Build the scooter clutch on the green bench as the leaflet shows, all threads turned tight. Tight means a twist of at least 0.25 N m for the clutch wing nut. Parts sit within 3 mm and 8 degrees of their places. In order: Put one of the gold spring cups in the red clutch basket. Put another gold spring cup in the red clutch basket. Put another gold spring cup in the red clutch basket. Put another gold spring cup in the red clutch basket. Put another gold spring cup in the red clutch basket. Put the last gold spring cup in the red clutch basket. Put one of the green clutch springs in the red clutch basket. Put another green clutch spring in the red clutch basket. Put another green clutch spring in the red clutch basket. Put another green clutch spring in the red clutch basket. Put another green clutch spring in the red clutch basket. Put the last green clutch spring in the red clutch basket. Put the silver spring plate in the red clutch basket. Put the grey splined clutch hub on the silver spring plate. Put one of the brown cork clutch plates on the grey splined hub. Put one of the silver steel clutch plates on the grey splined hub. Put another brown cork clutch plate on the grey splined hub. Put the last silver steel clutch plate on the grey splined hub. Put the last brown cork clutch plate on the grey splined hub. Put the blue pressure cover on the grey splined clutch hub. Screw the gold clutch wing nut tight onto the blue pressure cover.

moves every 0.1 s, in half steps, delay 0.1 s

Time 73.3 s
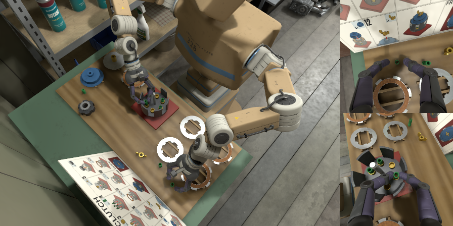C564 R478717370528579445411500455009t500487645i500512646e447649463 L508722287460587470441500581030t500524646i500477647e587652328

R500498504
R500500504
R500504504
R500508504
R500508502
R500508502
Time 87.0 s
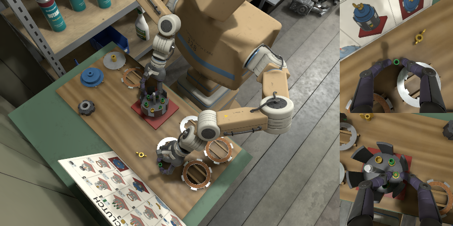C564 R481718379473587458416500554017t500483645i500517646e471637448 L496731306453587486472500596021t500519646i500481646e582656327

R496410528500504500500t500494501i500507501 L502496502t500495500i500505500
R480424546500516500500t500490501i500510501 Lt500494500i500506500
R464450560500528500500e502472546 Lt500494500i500506500
R452478566500536502500e502478540 Lt500498499i500503499
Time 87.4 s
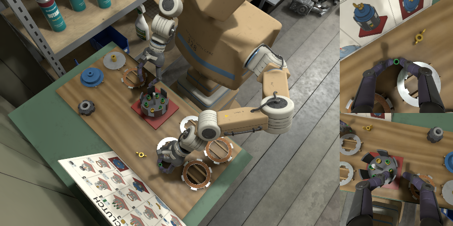C564 R479702387470586460420501561033t500475646i500524647e472629457 L496731306452587486472500596011t500514647i500486647e582656327

R448498564500540502500t500498500e504482532 L500492504t500496497i500508496
R448508562500540502500e498488526 L500472506t500493496i500513494
R448510564500540500500e490496520 L498444512t500492497
R448510566500540500500e490498520 L496418526500506500500t500492497
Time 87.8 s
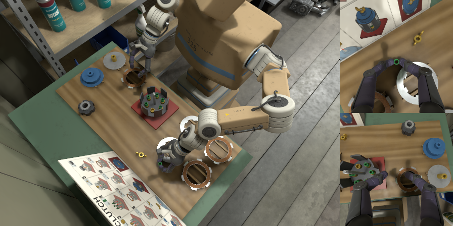C564 R467702400459586469441500580039t500472646i500528647e472625466 L496727307452587486472500596009t500513646i500487647e583655327

R448510564500538502500e500492520 L494410546500514500500e502450528
R448510562500540502500e500494518 L494420568500524500500
R448510562500540502500 L492440586500530500500
R450516560502540502500e488504508 L490458594500536498500
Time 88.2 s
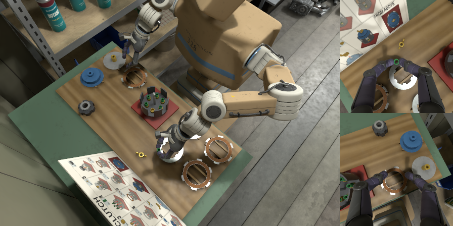C564 R456705413452586482466501594039t500472646i500528647e471624471 L495711318451587492484500599009t500513646i500487647e584645332

R450520558502538502500e496500506 L488466598500538498500
R454524556500538502500e494502502 L490472598502538500500
R456528554500538502500e482510498 L490472598502538500500
R458534554500538502500 L488472596500538500500
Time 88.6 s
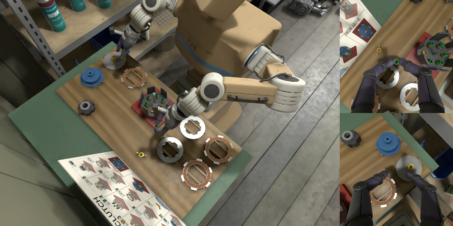C564 R445710426448585496494500600039t500472646i500528647e469624473 L492704339451587505511500599009t500513646i500487647e583641336

R460538550500538502500 L488476596500538500500
R466534542500532502500 L486494590502534500500
R478526530500524500500 L486520574502528500500
R490516516500514500500 L488546546
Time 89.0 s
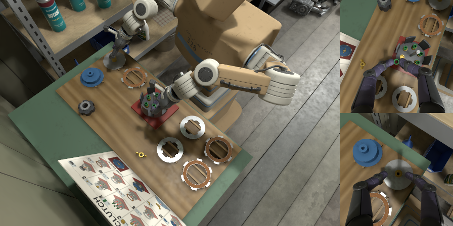C564 R437717435448585510519500598039t500472646i500528647e463628472 L489702358454587518536500593009t500513646i500487647e579638340

R496504506 L490562522500506500500
R500498502 L496558508
L498548504
L500526500
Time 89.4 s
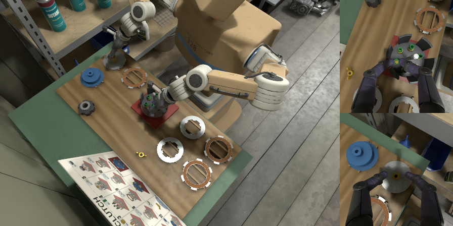C564 R436719437449585512523500597039t500472646i500528647e461630471 L487714363455587520541500591009t500513646i500487647e574643338

hold
hold
L502498502
hold
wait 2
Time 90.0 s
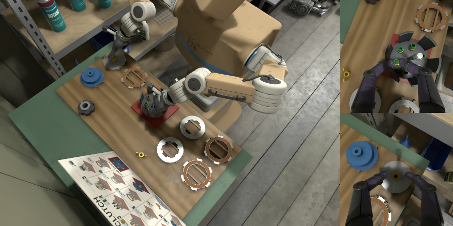C564 R436719437449585512523500597039t500472646i500528647e461629471 L486717363455587520541500591009t500513646i500487647e573645337

hold
hold
R504498500 L504498500
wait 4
L502498500
L502502500
L502506500
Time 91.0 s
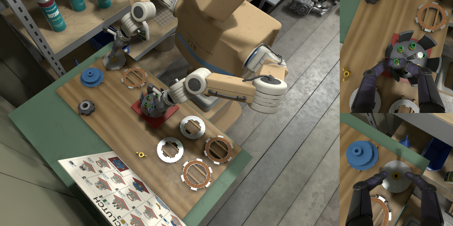C564 R436719437449585512523500597039t500472646i500528647e461630471 L487717362455587520541500591009t500513646i500487647e573645337

L502508502
L502510502
L502510502
L502508500
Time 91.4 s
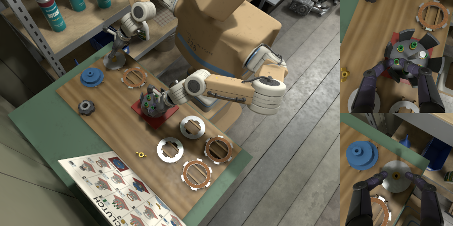C564 R436719437449585512523500597039t500472646i500528647e461630471 L487719362455587520541500591009t500513646i500487647e573646337

L502508500
hold
hold
L502498502
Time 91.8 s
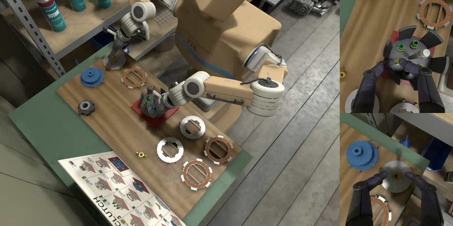C564 R436719437449585512523500597039t500472646i500528647e461630471 L487721362455587520541500591009t500513646i500487647e572647336

hold
Rt500503500i500497500 Lt500494498i500510496
R504512502t500504499i500494498 Lt500497499i500504498
R504530502t500503500i500497500 Lt500501500i500499500
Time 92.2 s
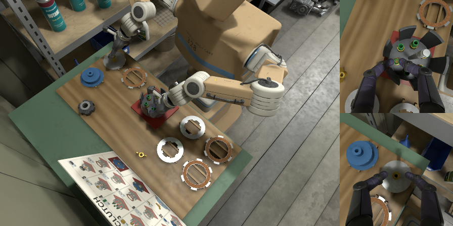C564 R436719437449585512523500597039t500472646i500527647e461630471 L487721362455587520541500591009t500513646i500487647e572647336

R502540502t500504499i500494499 L502498500t500503500i500497500
R502540502t500503500i500498500 L502496500t500505500i500496500
R504526500500500500500t500504500i500496500 L504480500t500506500i500495500
Rt500504501i500496501 L504458500t500503500
